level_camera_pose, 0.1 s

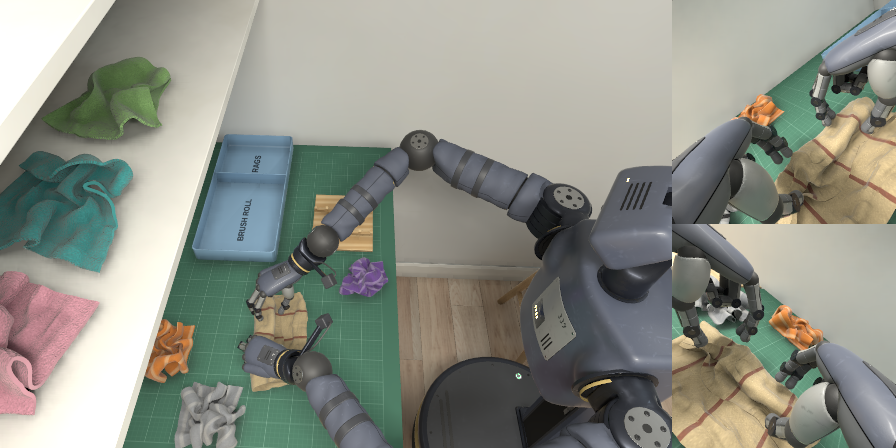R -155 1017 553, -19 95 -25, -91 -27 -32, 38, tips 15 21 124, 24 73 125, 6 73 125, -10 41 66, -21 40 60. L -157 1008 441, -14 96 26, 90 23 -36, 40, tips 15 -20 124, 24 -74 125, 6 -74 125, -10 -40 66, -22 -39 60. Base. Camera 1840, 0 78 63, 100 0 0
R461754388481595475409473468038t500500500i500500500m500500500r500500500l500500500 L461752360486596526590523464040t500500500i500500500m500500500r500500500l500500500 B500500500

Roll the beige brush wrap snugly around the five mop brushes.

R460754389485596476408478468039i500499500l499500499 L459753361488596526592521467040
